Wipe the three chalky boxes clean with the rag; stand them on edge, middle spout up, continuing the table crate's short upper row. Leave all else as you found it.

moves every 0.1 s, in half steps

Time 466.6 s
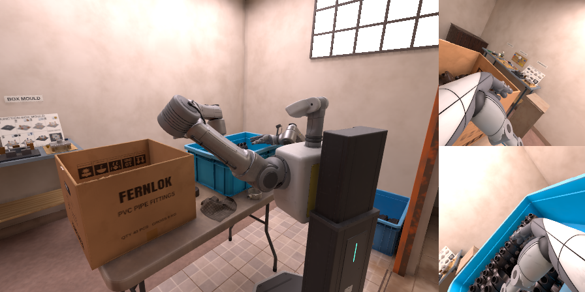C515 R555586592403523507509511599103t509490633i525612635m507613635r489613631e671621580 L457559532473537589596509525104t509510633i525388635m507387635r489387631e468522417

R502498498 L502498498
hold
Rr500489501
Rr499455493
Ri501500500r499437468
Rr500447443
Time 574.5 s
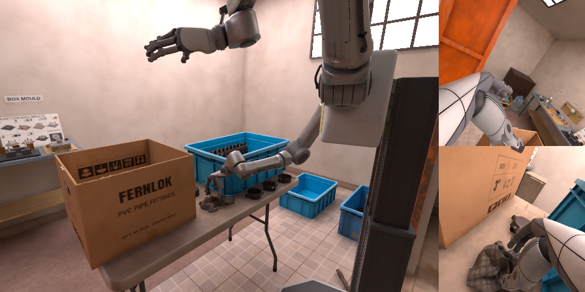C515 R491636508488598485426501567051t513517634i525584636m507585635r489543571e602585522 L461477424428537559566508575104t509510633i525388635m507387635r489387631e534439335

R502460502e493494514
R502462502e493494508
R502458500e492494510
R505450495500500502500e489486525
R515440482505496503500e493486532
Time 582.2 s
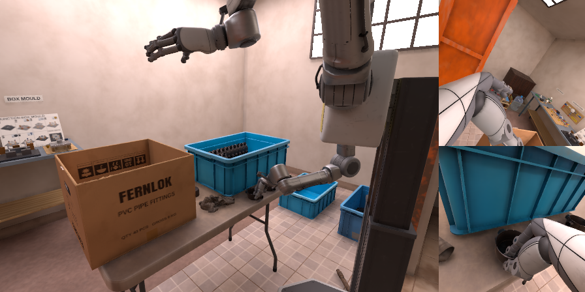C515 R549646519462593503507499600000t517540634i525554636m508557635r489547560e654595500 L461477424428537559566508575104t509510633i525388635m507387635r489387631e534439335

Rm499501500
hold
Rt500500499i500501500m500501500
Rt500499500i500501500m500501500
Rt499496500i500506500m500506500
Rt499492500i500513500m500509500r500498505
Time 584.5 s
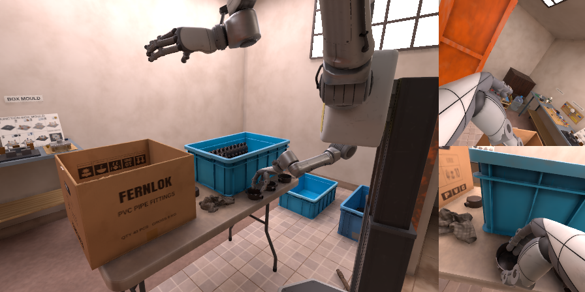C515 R553636523466589471440503580039t514523634i525578636m507578635r489543571e671581538 L461477424428537559566508575104t509510633i525388635m507387635r489387631e534439335

R515502521492430508500e501410637
R515500521492430508500e480406631
R513500522492432508500e458402624
R513500520492440508500
R510498518495454505500
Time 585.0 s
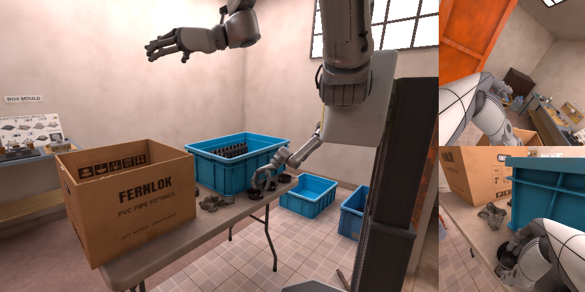C515 R557637526485585449404501529039t514523634i525578636m507578635r489543571e664558571 L461477425428537559566509575104t509510633i525388635m507387635r489387631e534439335

R507498513497470503500
hold
hold
hold
hold
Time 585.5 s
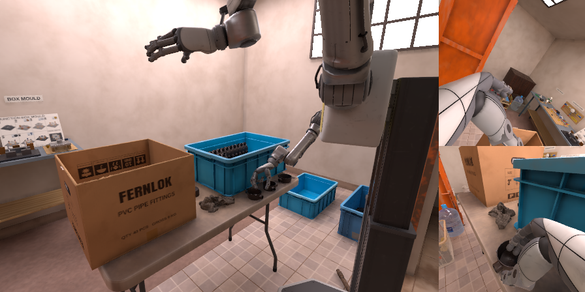C515 R558637528491584446401500516039t514523634i525578636m507578635r489543571e659551577 L461477424428537559566509575104t509510633i525388635m507387635r489387631e534439335

hold
hold
R500498498
hold
hold
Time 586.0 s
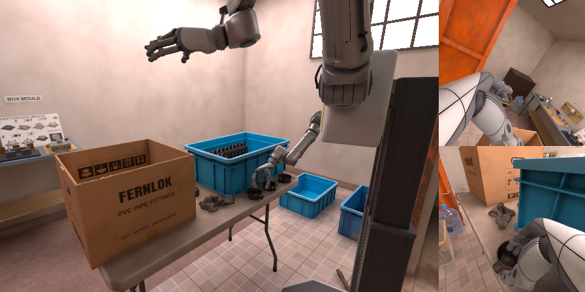C515 R558637528491584446401500516039t514523634i525578636m507578635r489543571e658551577 L461477425428537559566509575104t509510633i525388635m507387635r489387631e534439335

hold
R494510501500492500500t501504500i500496500m500497500
R487524505500486500500t501506500i500495500m500495500
R487528507500490500500i500494500m500495500
R495528503500496500500t501504500i500494500m500495500
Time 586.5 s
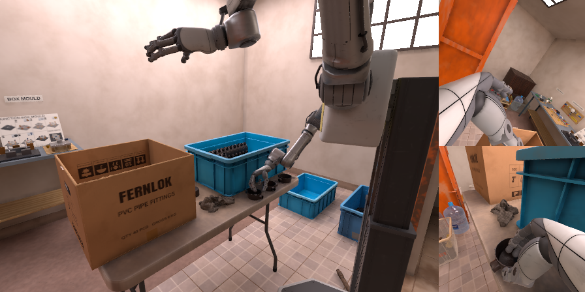C515 R555642529495584445400500510028t515528634i525572636m507573635r489543571e652551578 L461477425428537559566509575104t509510633i525388635m507387635r489387631e534439335

R502528500502498500500t501504500i500494500m500495500
R503526497t501504500i500494500m500495500
R502514500t501504500i500494500m500495500
Rt501504500i500494500m500495500
Rt501504500i500494500m500495500
